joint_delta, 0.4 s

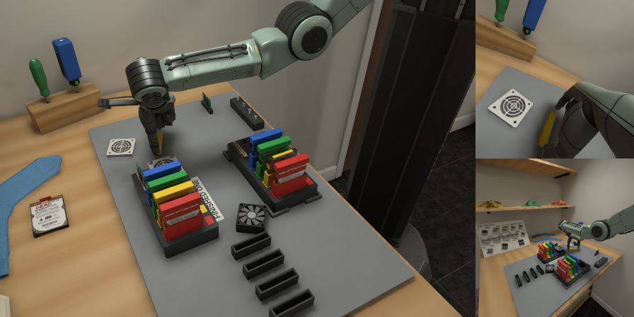R joints 30 45 43 -36 -97 104, 569 -432 45, 0 0 -100, -72 -70 0, 60, tips 19 2 149, 20 110 150, 8 53 90, -13 48 80. Torso joints 721. Base. Camera 1049 238 649, -58 -48 -65, -64 77 0

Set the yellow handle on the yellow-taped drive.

R500504469502523516490t500507500i500492500m500500500r500500500 B500500500
